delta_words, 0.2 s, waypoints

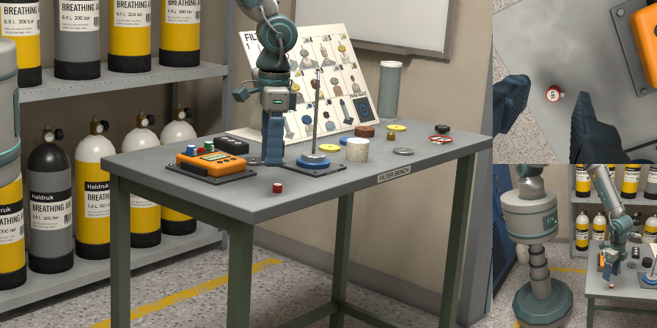R 65 442 1606, -1 100 0, -11 0 99, 45. Base. Camera 511, 1 28 96, 100 -4 0

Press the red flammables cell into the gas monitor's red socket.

R right 13 down 15 near 9 ccw 11 B500500500
